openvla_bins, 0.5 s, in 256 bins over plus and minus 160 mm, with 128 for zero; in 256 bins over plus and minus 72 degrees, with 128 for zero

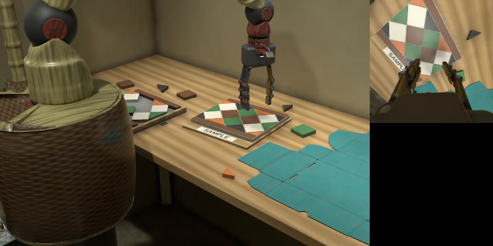R 223 -70 1547, 4 90 44, 95 -16 25, 65. Base. Camera 709, -5 -90 -43

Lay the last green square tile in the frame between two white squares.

213 150 102 128 115 122 126 128 128 128
